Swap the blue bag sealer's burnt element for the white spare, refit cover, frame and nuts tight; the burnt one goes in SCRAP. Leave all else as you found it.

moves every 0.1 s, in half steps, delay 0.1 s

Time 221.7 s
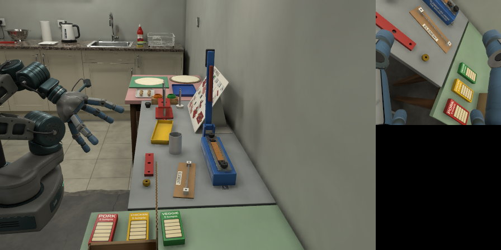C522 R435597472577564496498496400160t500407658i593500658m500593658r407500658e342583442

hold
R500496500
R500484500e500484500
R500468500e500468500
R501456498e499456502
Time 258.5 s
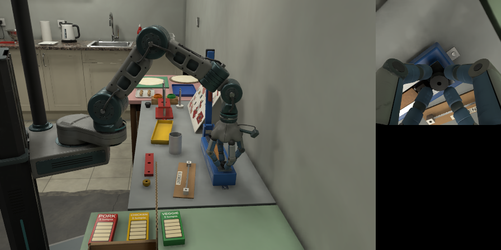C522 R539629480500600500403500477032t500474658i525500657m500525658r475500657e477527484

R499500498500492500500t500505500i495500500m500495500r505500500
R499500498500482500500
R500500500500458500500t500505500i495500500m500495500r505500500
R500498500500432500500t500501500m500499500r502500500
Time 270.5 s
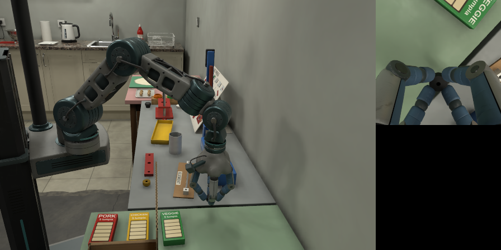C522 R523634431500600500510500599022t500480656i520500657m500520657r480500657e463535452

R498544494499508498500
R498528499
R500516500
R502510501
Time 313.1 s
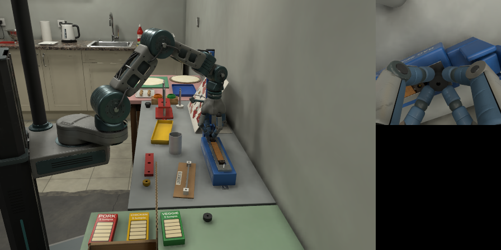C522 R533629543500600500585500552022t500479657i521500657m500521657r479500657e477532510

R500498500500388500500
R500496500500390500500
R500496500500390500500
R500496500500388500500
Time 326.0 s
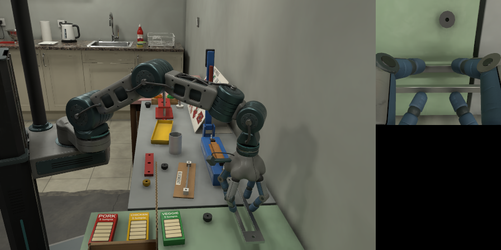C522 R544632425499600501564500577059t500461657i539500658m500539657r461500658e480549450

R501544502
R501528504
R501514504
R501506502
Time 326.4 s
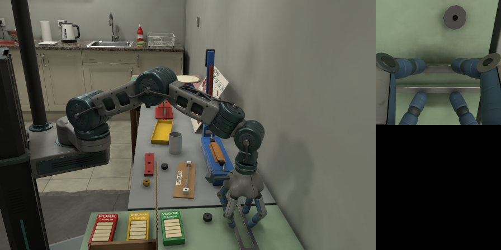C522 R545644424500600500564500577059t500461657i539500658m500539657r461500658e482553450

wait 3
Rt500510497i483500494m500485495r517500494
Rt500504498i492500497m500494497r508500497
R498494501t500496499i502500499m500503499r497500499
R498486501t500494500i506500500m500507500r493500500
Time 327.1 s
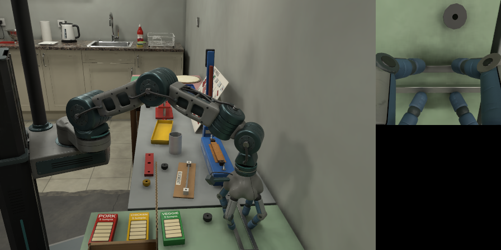C522 R545645424500600500564500577059t500461657i539500658m500539657r461500658e482554450

R500478500t500493501i507500500m500508501r492500500
R500472500t500496501m500505501r495500501
R500472500i502500500
R500476500
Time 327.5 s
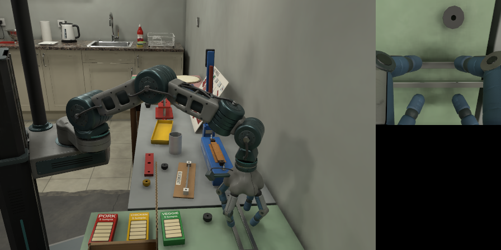C522 R545640424500600500564500577072t500454657i545500657m500545657r455500657e481551450

R501486502
hold
R500500500
hold
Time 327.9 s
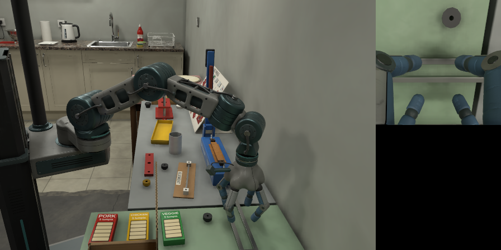C522 R545637424500600500564500577072t500454658i546500657m500546658r454500658e481550450

R499498502500498500500t500506500i494500500m500494500r507500500
R498484521500488500500t500512500i488500500m500488500r513500500e491490507
R496468543500478500500t500512500i488500500m500488500r513500500e484476517
R492452569500464500500t500512500i488500500m500488500r513500500
R491444592500454500500t500502499i497500499m500497499r504500499
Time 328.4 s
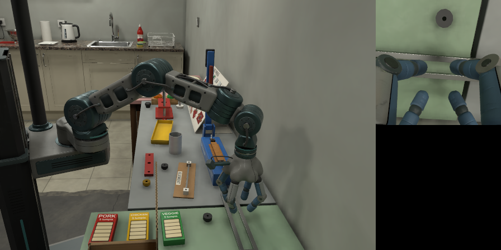C522 R544633431500600500554500584050t500466658i535500657m500535658r466500658e479547452

R489446607500446500500t500506498i491500497m500491497r509500497
R487456616501440502500t500501499i498500499m500498499r503500499
R488472620501438502500t500506499i493500498m500492498r508500498
R489484624501436502500t500508498i489500497m500489497r512500496
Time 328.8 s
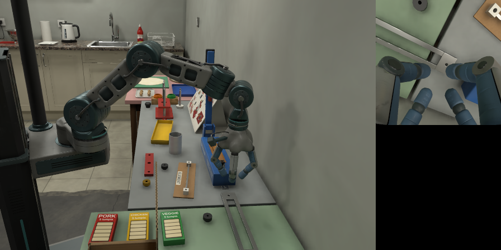C522 R542622454500600500515500599038t500471656i528500656m500528656r473500656e474537463

R487492624500436500500t500509497i486500495m500486495r514500494e487486549
R487496624502436499500t500497502i503500502m500503502r497500502e490492546
R487500622502436501500t500494503i508500504m500508504r490500504e497492549
R489500624501436502500e500496552
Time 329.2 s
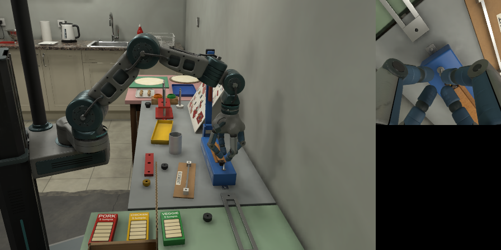C522 R539621481500600500468500595026t500476656i521500654m500521654r481500654e471533474

R489500622500438500500r494500502
R488500612500442500500
R492500588500454500500
R495500562500468500500
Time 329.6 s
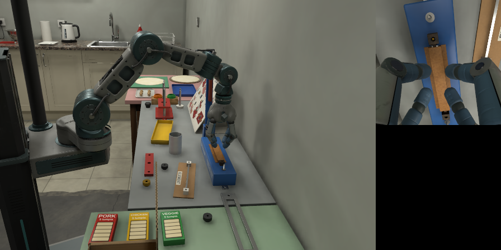C522 R537621506500600499430500571035t500472657i527500657m500527657r473500657e471532485

R496500530502484499500
hold
hold
hold
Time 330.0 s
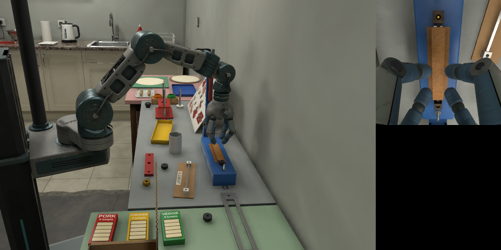C522 R536621511500600500422500563036t500472657i527500657m500527657r473500657e471532489

R500518500
R502536499
R502542499
R500538500
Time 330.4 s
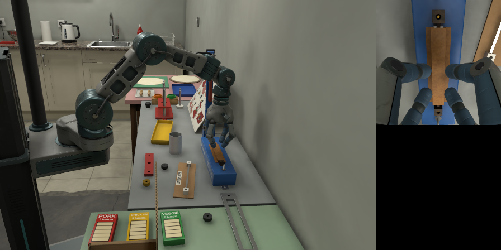C522 R536626511500600500423500563036t500472657i527500657m500527657r473500657e472533489

R498526501
R500514500
R500506500
hold
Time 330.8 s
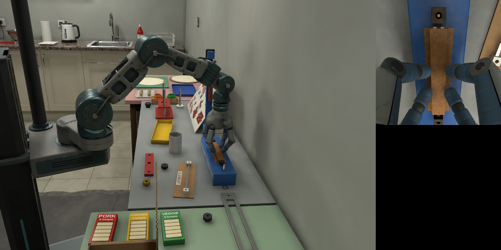C522 R536631511500600500423500563036t500472657i527500657m500527657r473500657e474535490

hold
Rt500505500i496500500m500495500r504500500
hold
Rt500505500i495500500m500495500r504500500
Rt500505500i495500500m500495500r504500500
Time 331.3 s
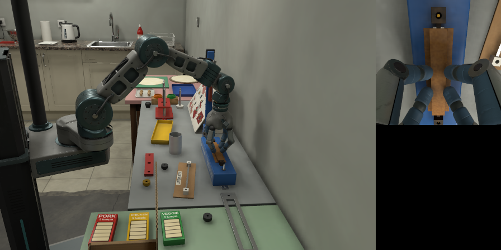C522 R536631511500600500423500563027t500476657i524500657m500523657r476500657e474535490

Rt500505500i495500500m500495500r504500500
Rt500501500i501500500m500499500r504500500
Rt500503498i496500498m500496498r503500498
Rt500506497i491500496m500491496r508500496
Rt500509496i487500494m500486493r512500494
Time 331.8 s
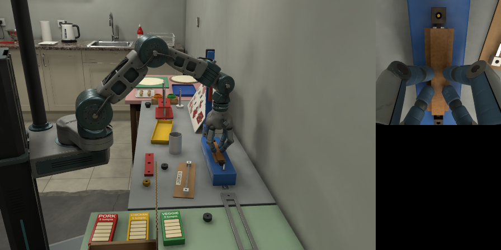C522 R536631511500600500423500563024t500478658i522500658m500522658r478500658e474535490

hold
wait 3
R500498500
R500494500
R500488500
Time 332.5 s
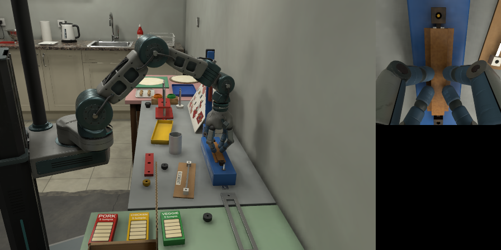C522 R536630511500600500423500563024t500479658i522500658m500521658r478500657e474535490

R500482500
R500476500
R500470500
R500468500
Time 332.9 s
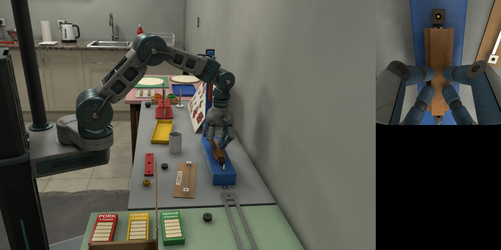C522 R536626511500600500423500563024t500479658i522500658m500521658r478500657e473534490

R500470500
R500482500
R500494500
hold
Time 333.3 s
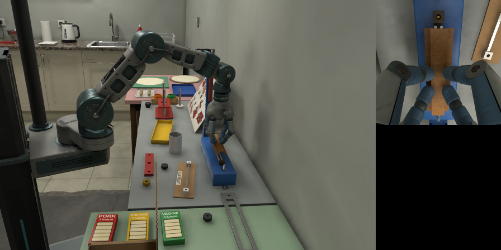C522 R536621511500600500423500563024t500479658i522500658m500521658r478500657e471532489

hold
R504500476
R506500448
R508500417e494506458
R508500398e494508450
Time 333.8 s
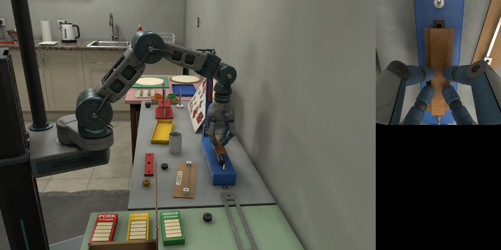C522 R537621506500600500423500563024t500479658i522500658m500521658r478500657e471532487

R509500385e497506447
R512498382e499508446
R512498382
R510500381
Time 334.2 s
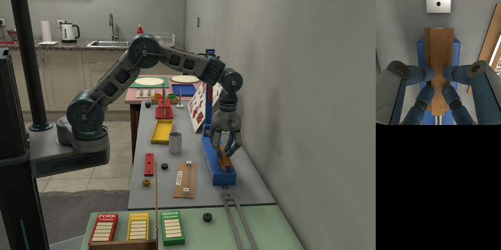C522 R539621483500600500423500563024t500479658i522500658m500521658r478500657e470534475

R512500380
R512500382500498500500
R512500382
R512500380
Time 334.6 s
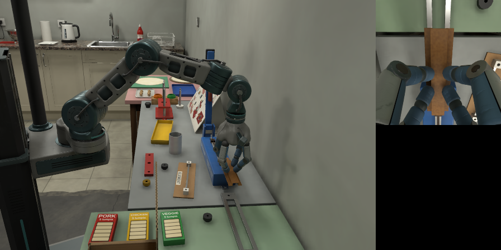C522 R541621457500600501422499563024t500479658i522500658m500521658r478500657e472537464

R512502380
R510512389
R509544414e520548459
R506574446e517550470
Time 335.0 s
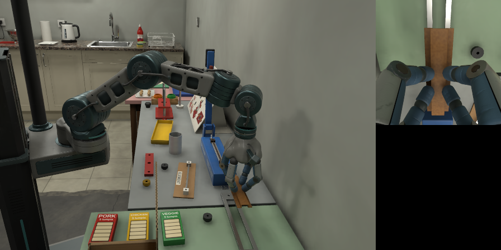C522 R544622431500600501422499563024t500479658i522500658m500521658r478500657e476544453

R503578474e512538484
R500562494e504526493
R501542502e504514499
R501528502e504508501
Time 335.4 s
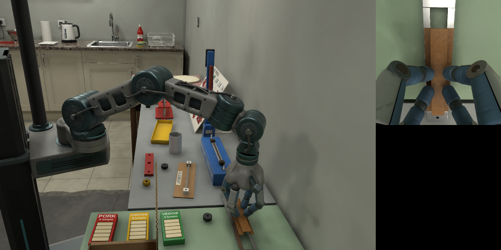C522 R544637424500600501422499563024t500479658i522500658m500521658r478500657e479553448

R501518502e502506499
R499510502
hold
hold
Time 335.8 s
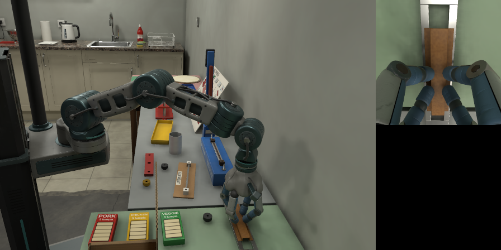C522 R544641424500600501422500563024t500479658i522500658m500521658r478500657e480555448

hold
hold
Rt500507496i489500495m500488494r511500495
Rt500502498i495500497m500495497r504500497
Rt500496499i502500499m500503499r497500499
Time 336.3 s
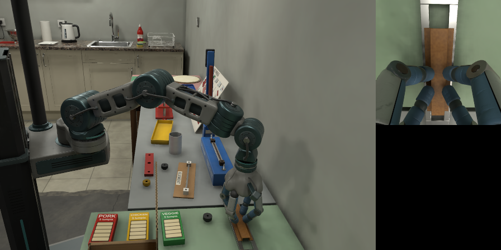C522 R544641424500600500422500563024t500478657i522500658m500522658r478500657e480554448

Rt500494500i505500500m500506499r495500500
Rt500494501i506500501m500507500r494500501
Rt500497501i504500501m500504501r496500501
hold
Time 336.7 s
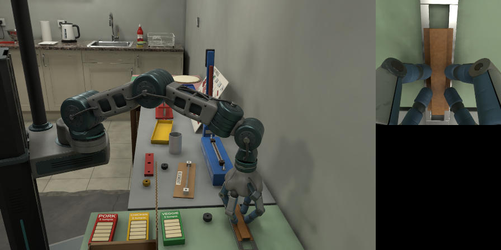C522 R544641424500600500422500563035t500473657i527500657m500527657r473500657e480554448

R500498500
R500492500
R500486500
R500474500
R500456500
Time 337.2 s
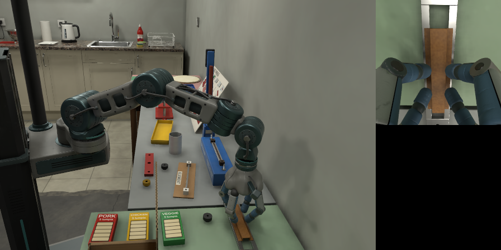C522 R544640424500600500422500563036t500472658i527500658m500528658r472500657e480554448

R499436513
R497420534
R494430566
R491462600
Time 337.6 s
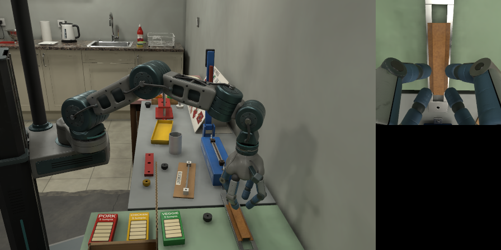C522 R544627427500600500422500563036t500472658i527500658m500528658r472500657e477547451

R488490620
R487500624e481472551
R487500624e483478551
R487500624500502500500e488480553
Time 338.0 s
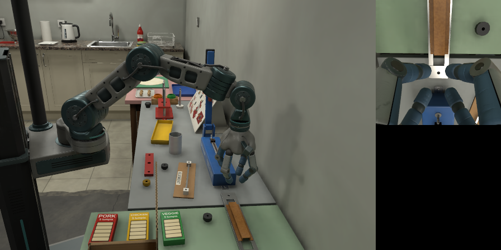C522 R542622451500600500422500563036t500472658i527500658m500528658r472500657e473538462

R489500624
R488500618
R489500599501500502500
R492500575
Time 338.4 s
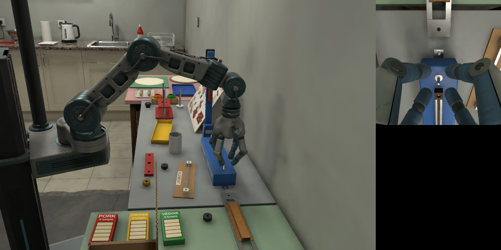C522 R539622477501600500423501563036t500472658i527500658m500528658r472500657e471534473

R497500547
hold
R499500504
R500500500
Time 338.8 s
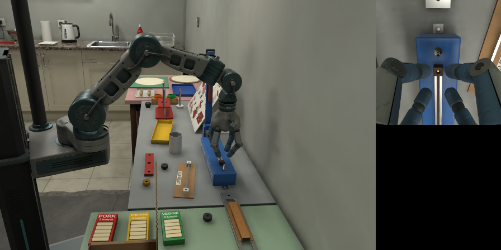C522 R538622488500600499423500563036t500472658i527500658m500528658r472500657e471533479

hold
R499510498t500502499i497500499m500496499r503500499
R500528500t500505498i492500497m500491497r508500497
R500540500t500502499i497500499m500497499r502500499
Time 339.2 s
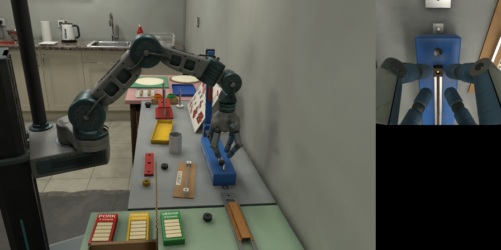C522 R538624488500600500423500563033t500473657i526500657m500526657r473500657e471533478

R500542500t500503499i495500498m500495498r505500498
R500532500t500497501i503500501m500503501r497500501
R500520500t500501500i498500500m500498500r501500500
R500510500t500503499i494500498m500494498r505500498
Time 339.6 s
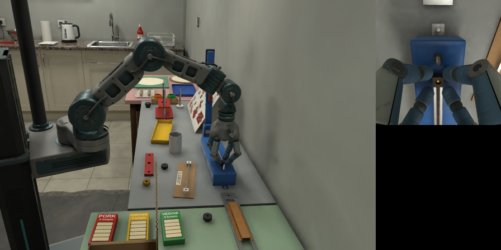C522 R538632488500600500423500563028t500475657i523500656m500522656r477500656e474536479

Rt500507497i490500496m500490495r510500496
R500500500m500491496
Rt500497502i506500502m500507502r495500503
Rt500496503i507500503m500508503
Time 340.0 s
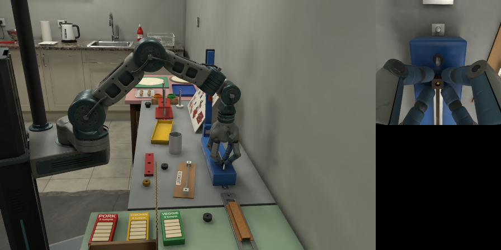C522 R538633488500600500423500563022t500478655i520500655m500519655r479500655e474536479

Rt500498501i500500501m500500501r499500501
Rt500504498i492500497m500491497r507500497
Rt500508497i486500495m500486495r512500495
Rt500503501i500500501m500500501r503500501
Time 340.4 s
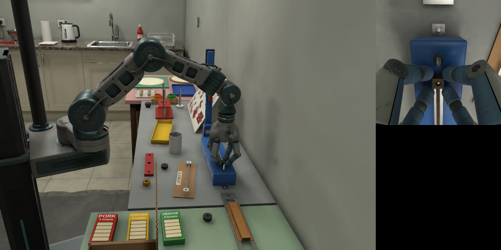C522 R538632488500600500423500563023t500478656i520500656m500520656r479500656e474536479

Rt500498501i501500501m500501501r499500501
Rt500501499i495500498m500496498r504500498
Rt500504497i489500495m500490495r509500495
Ri492500496m500492496r507500496
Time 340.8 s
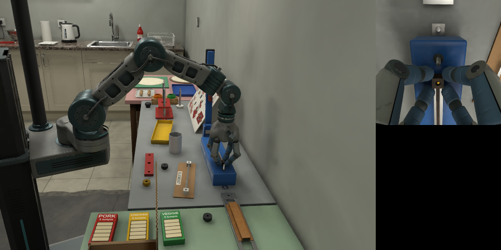C522 R538632488500600500423500563023t500478656i520500657m500520656r479500656e474536479

hold
Rr507500497
R500498500i492500496
R500494500502500499500m500493497
R500490500504500501500m500492496
R500486500504502501500r508500496
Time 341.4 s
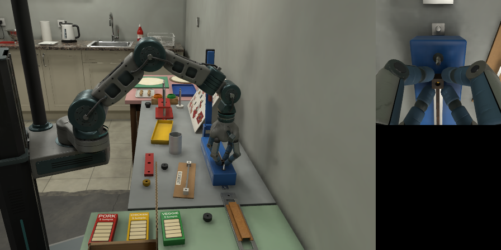C522 R538632488500600501423499563021t500479656i520500656m500519656r480500656e474536479

R500480500
R500472500502500499500t500504498i492500496r509500496
R500468500
R500468500
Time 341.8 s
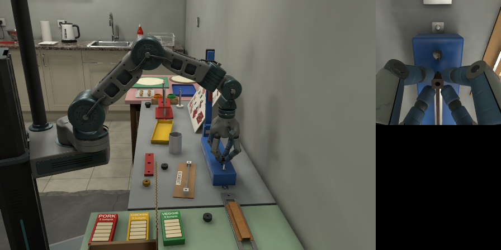C522 R538627488500600503423498564021t500479656i520500656m500519656r480500656e473535478

R501476502
hold
R500498500
hold
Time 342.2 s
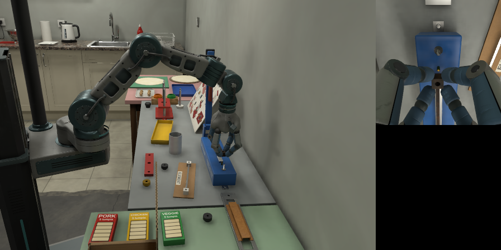C522 R538623488500600503423498564021t500479655i520500656m500519656r480500656e471533477

hold
R484490517e486496502
R465478539500502500500e469484509
R445468561500504500500e455472517
R433466577500504500500
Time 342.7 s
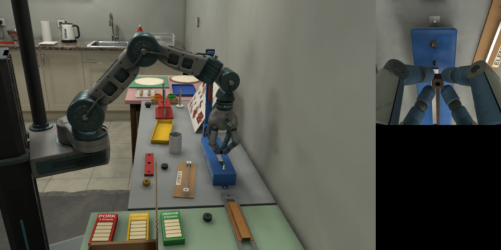C522 R535621492500600503423498564021t500479655i520500656m500519656r480500656e468531478

R423468588501504502500
R418474592501504502500
R419482594501504502500
R417490594501504502500
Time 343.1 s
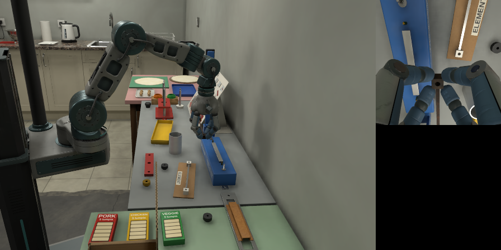C522 R519614510500600502426499567021t500479655i520500656m500519656r480500656e456524483

R417496594501506502500
R417502594
R419514594501504502500
R420526591501506502500
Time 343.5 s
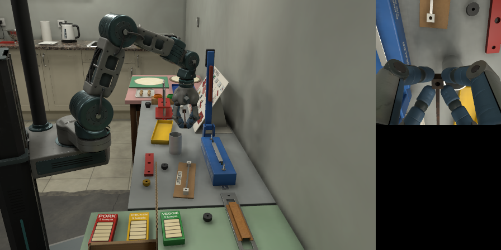C522 R501613530500600502428498569021t500479655i520500656m500519656r480500656e448520489

R423540588e493510540
R426552583500504500500
R431564574500504500500
R441570569
